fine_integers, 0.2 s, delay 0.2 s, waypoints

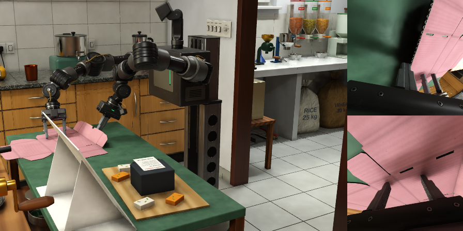R 710 28 18, 7 47 -88, -99 15 0, 70. L 530 126 52, 49 -15 -86, 87 8 48, 0. Base. Camera 1158 1937 618, -47 -84 -26, -87 49 0
70951,2756,1800,-17800,20648,4495,6955,53003,12559,5169,18335,19055,3275,0,0,0,0

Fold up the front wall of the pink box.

70805,2755,901,-17923,20692,4502,7000,56320,12603,5760,17823,19948,6086,107,-9,0,1
